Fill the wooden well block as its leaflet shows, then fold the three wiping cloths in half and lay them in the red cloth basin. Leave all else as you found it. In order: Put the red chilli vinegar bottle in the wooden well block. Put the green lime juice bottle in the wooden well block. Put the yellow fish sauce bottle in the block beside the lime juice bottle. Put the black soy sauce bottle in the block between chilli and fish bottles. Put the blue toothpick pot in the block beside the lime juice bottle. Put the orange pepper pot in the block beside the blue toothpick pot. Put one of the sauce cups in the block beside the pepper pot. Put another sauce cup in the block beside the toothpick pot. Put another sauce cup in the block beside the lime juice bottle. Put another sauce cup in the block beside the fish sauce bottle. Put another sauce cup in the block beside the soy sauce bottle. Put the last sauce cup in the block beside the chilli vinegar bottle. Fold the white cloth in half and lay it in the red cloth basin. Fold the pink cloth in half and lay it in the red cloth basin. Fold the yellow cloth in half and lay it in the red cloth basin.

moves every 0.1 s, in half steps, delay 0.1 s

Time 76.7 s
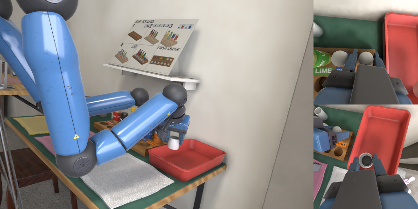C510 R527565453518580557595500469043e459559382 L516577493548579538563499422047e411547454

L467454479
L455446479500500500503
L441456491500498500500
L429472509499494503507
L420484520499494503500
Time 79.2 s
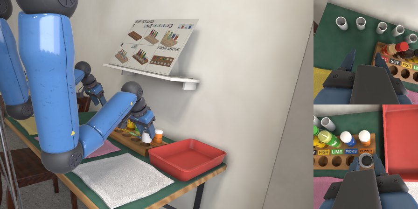C510 R502572477535580549582499442043e448560385 L434565552535581547580500440060e376558465

R498514501 L478512582500494500500
R500506500 L478510582500496500500
L476510583500496500500
R499500498 L478512579500494500500
L483518576
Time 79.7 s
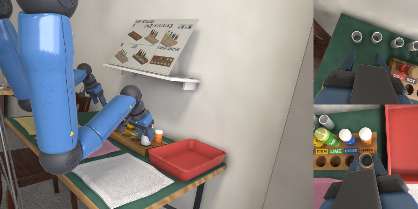C510 R501574478535580549582500443043e448560384 L428568575533581548583499444060e378553479

L495532568503496501500
L508546555503498501497
L517550539
L520546530
L516536521500500500497
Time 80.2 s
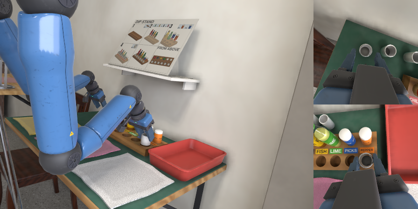C510 R501575478535580549582500443043e448560384 L429579591532581549584500445057e380547489

L511524512
L506510506
hold
hold
R500500500
R501502502
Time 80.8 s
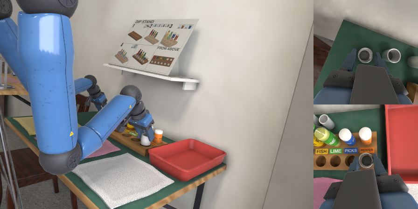C510 R501575478535580549582500443043e448560384 L431584594532581549584500445056e382545492

R501504502
R500504500
R499504498
R499506498
R500508500
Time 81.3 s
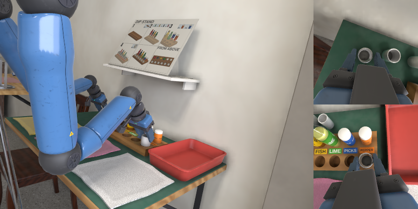C510 R501576478535580549582500443043e448560384 L431584594532581549584500445056e382545492

R500510500
R500512500
R499512498
R499510498
R500508500
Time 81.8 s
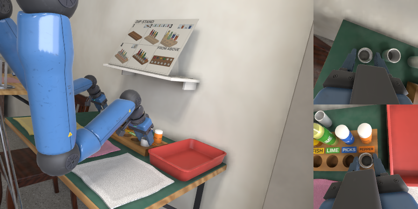C510 R501579478535580549582500443043e447561383 L431584594532581549584500445056e382545491

hold
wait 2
R500498500500500500514 L500500500500500500496
hold
hold
L500498500500500500496
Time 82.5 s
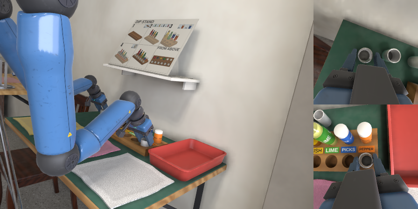C510 R501580478535580549582500443043e447561382 L431584594532581549584500445052e382545492

L499498498500500500496
L499500498500500500496
L500500500500500500496
L500500500500500500496
L500500500500500500496
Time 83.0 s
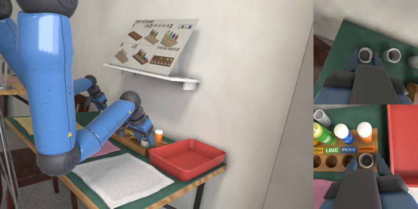C510 R501580478535580549582500443057e447561382 L431584594532581549584500445042e382545491

L500500500500500500496
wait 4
R496490493 L497484495
R490478485 L492468488
R486466478 L490462471
R484460472 L490464452
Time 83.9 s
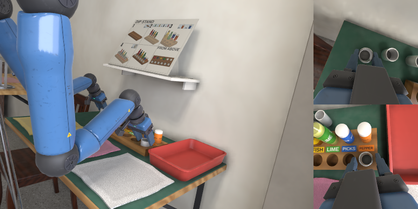C510 R500578476535580549582500443057e446561381 L430581593532581549584500445042e381546491

R494462466 L490470437
R506470462 L490476430
R521476460498500501500 L492480426
R532482457 L492482426
R535486455498498501500 L496486426
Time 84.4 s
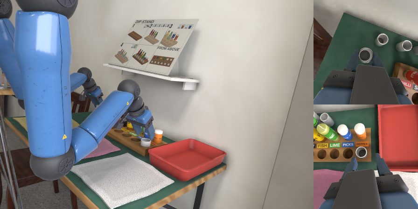C510 R500568467534580549582500443057e445561378 L427573575532581549584500445042e377553478

R535488455 L505488427500502500500
R535486455 L513492426500504500500
R535486455498498501503 L521496426500506500500
R535486455 L525498428500508500500
R535486455498500501500 L526498427500508500500
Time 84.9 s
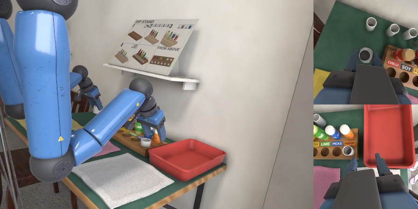C510 R510565455533581549583500444057e447561376 L429570555533581549582500443042e374558465

R535486455498500501500 L526498427499506498500
R533486456 L528498431499506498500
R531486463 L540498437500506500500
R525488469498498501500 L552498444500506500500
R518492476 L556500446500506500500
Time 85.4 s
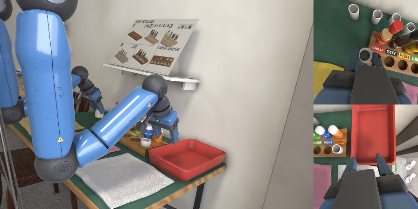C510 R519561443532581549583500445060e450561376 L438569536537581547579500438042e371561455

R512496485 L557500448500506500500
R507498493 L557500448500506500500
L555500449499506498500
L554500447499506498500
L556498446500506500500
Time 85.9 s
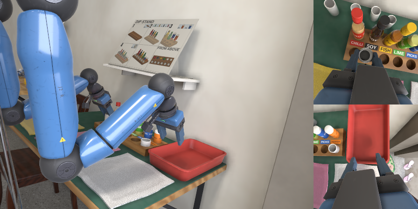C510 R523560439531582548584500445060e452561377 L453570521539581545575500434042e374560453

L557498448500506500500
L557500448500506500500
L557500448500506500500
L557498448500506500500
L556498446499506498500
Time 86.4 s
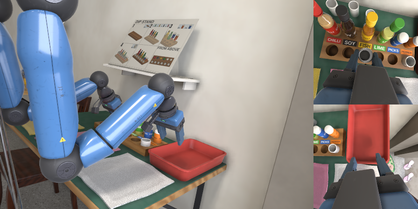C510 R523560439531582548584500445060e452561377 L469570506541581543572501430042e381559452

L554498447499506498500
L555500449500506500500
L556502451500506500500
L547508459
L534516472
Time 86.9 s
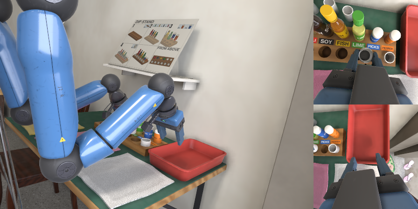C510 R523560439531582548584500445060e452561377 L485570492543581540568501426042e390557450

L519520485
L508518494
L501510497
L499502498500502500500
hold
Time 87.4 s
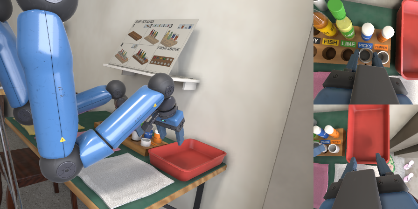C510 R523560439531582548584500445060e452561377 L490574488544581540567500426042e392556450

hold
L498500501
L498504501
hold
L500504500
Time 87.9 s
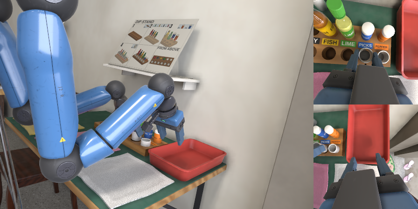C510 R523560439531582548584500445060e452561377 L490575488544581540567500426042e391557450

L499504498
L499506498
L500508500
L500510500
L500514500
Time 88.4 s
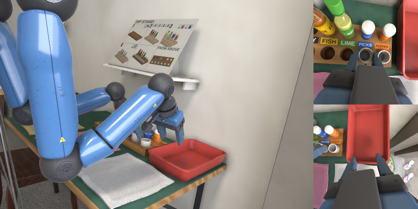C510 R523560439531582548584500445060e452561377 L490576488544581540567500426042e391557449

L500518500
L501520502498500501500
L502518503
hold
hold
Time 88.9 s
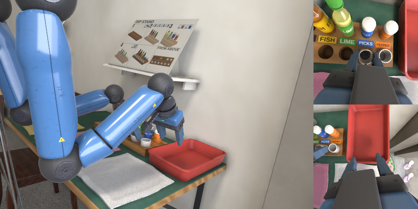C510 R522559439531582548584500445060e451561377 L489579487544580540567500426042e390557449

hold
R500500500
L502500503500500500500
L502500503495500503500
L501498502493500507500
L501498502491500511500
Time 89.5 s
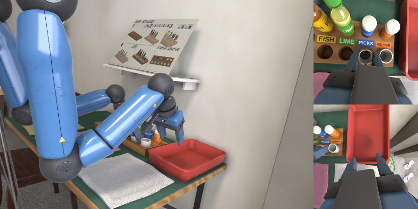C510 R522560439531582548584500445060e451561377 L490579488542583537567499426042e391557450

L501498502489500512500
L501498502487500513500
L503498501488500515500
L503500501488500515500
L501502502489500512500
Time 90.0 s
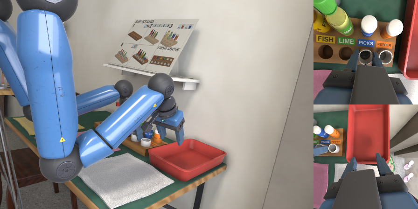C510 R523560439531582548584500445060e451561377 L490579488531591528567500426042e398554453

L501502502493500507500
L500502500
hold
hold
hold
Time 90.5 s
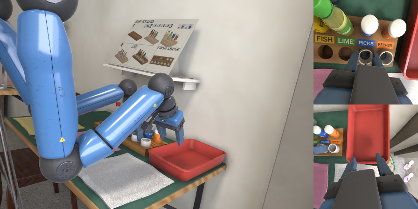C510 R523560439531582548584500445060e451561377 L490580488527593524567500426042e402552454

L500500500500500500510
hold
hold
hold
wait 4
L495482496
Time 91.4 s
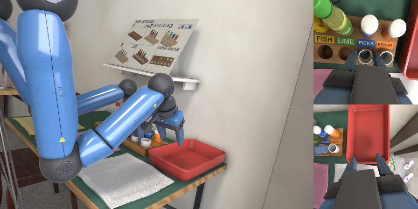C510 R523560439531582548584500445060e451561377 L490580488527593524567500426052e402552454

L488466493
L479456497502500499500
L469454504
L457468526502498496500
L448488549506496494503
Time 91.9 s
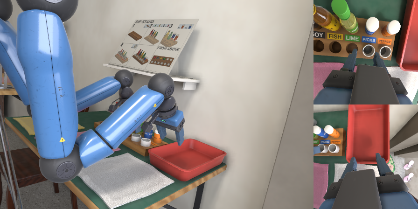C510 R523560439531582548584500445060e451561377 L485570488528593525567500426052e401552454

L445498558506496494500
L444500561506496494504
L444500561508496494500
L445500558508496494500
L445500558506496494500
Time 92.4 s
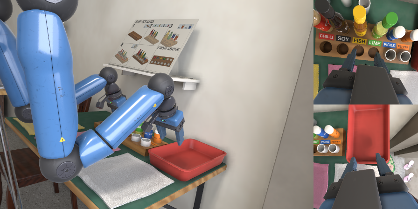C510 R523560439531582548584500445060e451561377 L469570505532589531570500428056e389557456

L443500559506496494500
L443500559507496496503
L444500561508496494500
L443500559507498493500
L445500558506498494500
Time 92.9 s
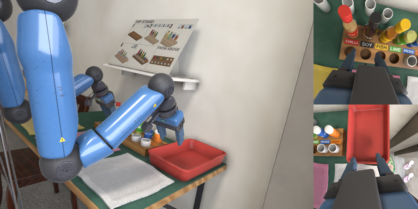C510 R523560439531582548584500445060e451561377 L454570521537585537572500430059e379559456

L448500563505496497500
L455500566505496497500
L460502570505498497503
L464502572
L465502574502500499500
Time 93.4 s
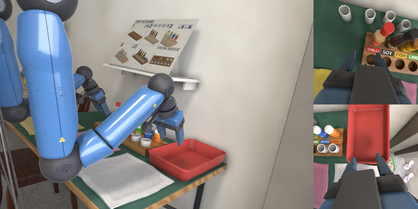C510 R523560439531582548584500445060e451561377 L441570539539582542573500432059e374560459

L467502573503500498500
L471502572
L480504571
L505508569
L528510568502500499500
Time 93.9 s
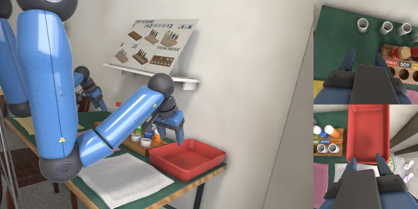C510 R522560439531582548584500445060e451561377 L434571560540581543573500432062e376557469

L539512566
L543514565500500500497
L545518561500500500497
L543522558
L536530543502500499497
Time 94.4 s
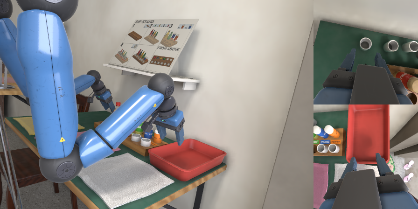C510 R523560439531582548584500445060e451561377 L444576578541581542573499431059e383549484

L529536529502500499497
L521532517
L512520511
L505510504
hold
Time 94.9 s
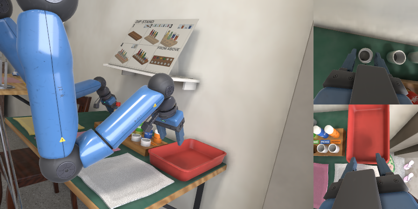C510 R523560439531582548584500445060e451561377 L450584585541581543573500431056e388544490

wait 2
L500500500500500500492
hold
L500498500
hold
L500498500500500500492
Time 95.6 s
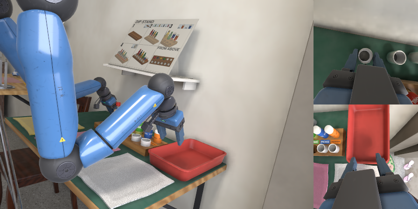C510 R523560439531582548584500445060e451561377 L450584585541580543573500431048e388544490

hold
L500500500500500500492
hold
hold
hold
L494486492
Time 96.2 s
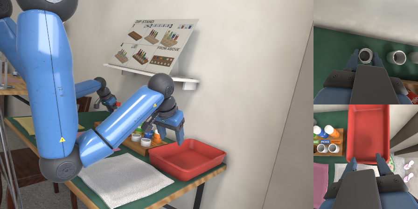C510 R523560439531582548584500445060e451561377 L450584585541580543573500431042e388544490

L488474482
L478468464
L469470446
L464472438
L462476436
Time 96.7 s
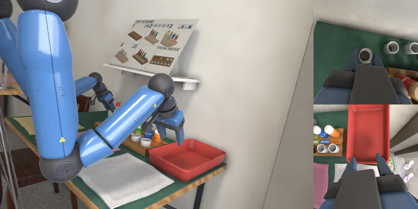C510 R523560439531582548584500445060e451561377 L445577576541580543573500432042e384549484

L462478436
L464480438
L471482435
L481484431
L495490427499500503500
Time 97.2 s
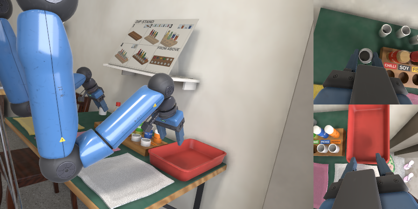C510 R523560439531582548584500445060e451561377 L436571558541580543573500432042e377556470

L504494423
L511494423
L518496426
L531498434
L545498441498502501500
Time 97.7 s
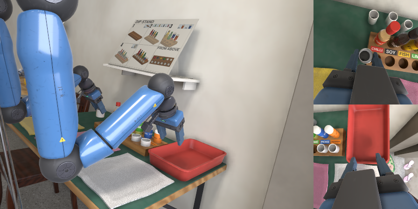C510 R523560439531582548584500445060e451561377 L438569537540581543573501432042e372560457

L554500445498504501500
L556500446500504500500
L557500448500504500500
L557500448499504498500
L558498447499504498500
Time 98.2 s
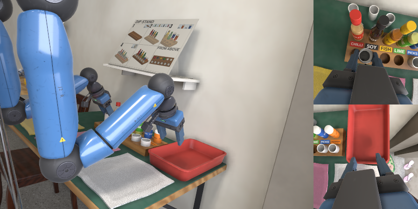C510 R523560439531582548584500445060e451561377 L454570522540581542571501430042e374560454

L557498448500504500500
L556500446500504500500
L557500445500504500500
L557500448500504500500
L553502450499504498500
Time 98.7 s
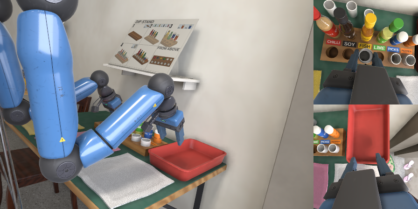C510 R523560439531582548584500445060e451561377 L470569507542581541569501427042e381559453

L547508459499504498500
L536516471
L521520484
L507518493
L502512499
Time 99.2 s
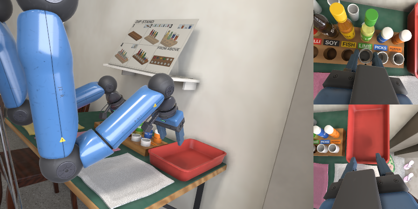C510 R523560439531582548584500445060e451561377 L479573499543581539567500426042e385558452

hold
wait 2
L497498499
L496500501
L496502501
L497504499
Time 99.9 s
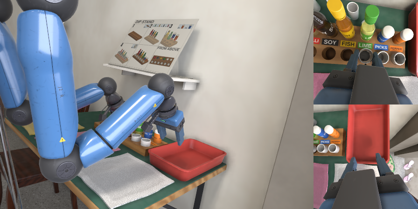C510 R523560439531582548584500445060e451561377 L479574499543581539567500426042e385558451

L500504500
L500506500
L500506500
L499506498
hold
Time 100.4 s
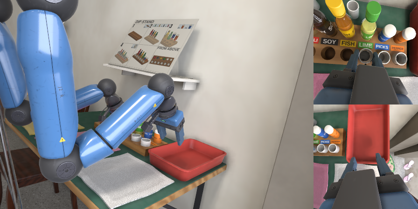C510 R523560439531582548584500445060e451561377 L479576499543581539567500426042e384559451

L500502500
hold
hold
hold
L499502498
L499506498
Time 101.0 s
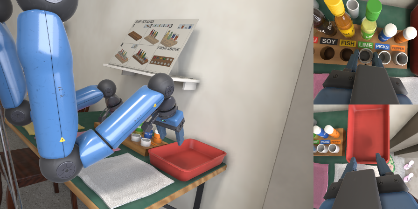C510 R523560439531582548584500445060e451561377 L479577499543581539567500426042e384559451

L500510500
L500510500
L500510500
L500508500
hold
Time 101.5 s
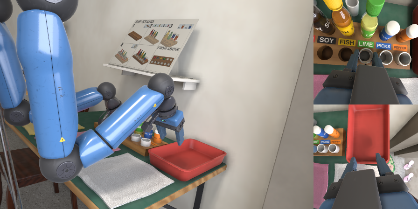C510 R523560439531582548584500445060e451561377 L479580499543581539567500426042e383559451

hold
hold
L500498500500500500510
L500498500500500500509
hold
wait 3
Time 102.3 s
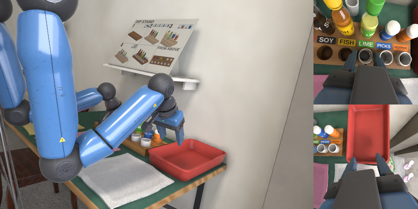C510 R523560439531582548584500445060e451561377 L479580499543581539567500426051e383559451

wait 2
L491488494
L484474487
L475462488
L467458493500502500500
L459472515
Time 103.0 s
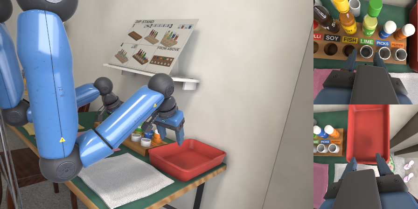C510 R523560439531582548584500445060e451561377 L475573496543581539567500426051e381559450

L454488540500504500503
L452496554
L451500556500504500505
L454500557500504500500
L453500555502504499500
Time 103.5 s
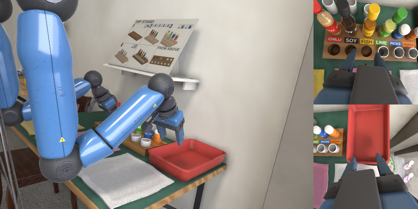C510 R523560439531582548584500445060e451561377 L462571508545581537564500423056e375560451

L451500556503504501500
L451500556501504502503
L454500557500504500500
L454500557500504500500
L458500559500504500500
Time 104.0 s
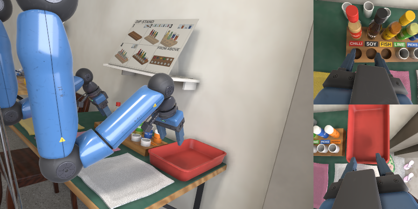C510 R523560439531582548584500445060e451561377 L449571524547581536561500421059e372561453

L462500562500508500500
L471504565500512500500
L480506568500514500500
L484506570501516502500
L486506569501516502500
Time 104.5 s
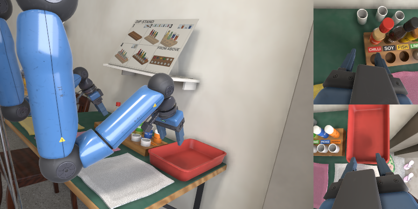C510 R522560439531582548584500445060e451561377 L440572542550581530552500414059e373559461

L489506567500516500500
L499506563502518499500
L520506556502522499500
L541506547500526500500
L552506542500528500500
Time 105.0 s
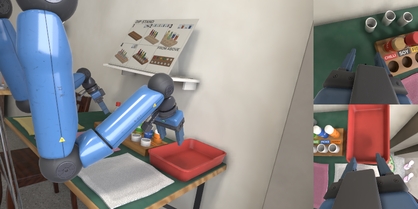C510 R522560439531582548584500445060e451561377 L442574560556581520534500406059e377554477

L557508539501526502500
L562508531501520502500
L565508519500514500500
L568510508
L566514502
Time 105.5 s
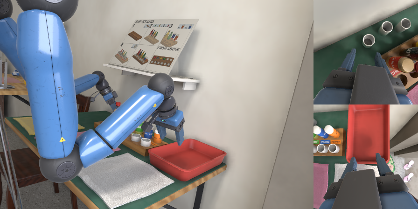C510 R523560439531582548584500445060e451561377 L459577568558581509515500401059e387543493

L556522501
L541526504502500499497
L526524502
L514518500
L507510500
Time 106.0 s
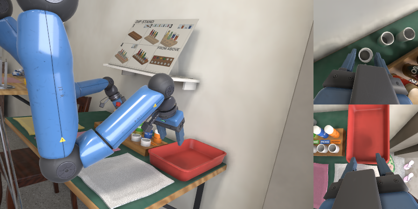C510 R523560439531582548584500445060e451561377 L471583569558581509515500401056e394538496

hold
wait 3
L498500501500500500492
hold
L500498500
hold
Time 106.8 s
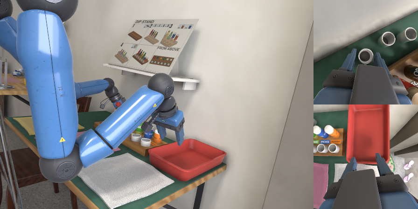C510 R523560439531582548584500445060e451561377 L471584569558581509515500401056e395537496

L499498498500500500492
hold
L500500500500500500492
hold
hold
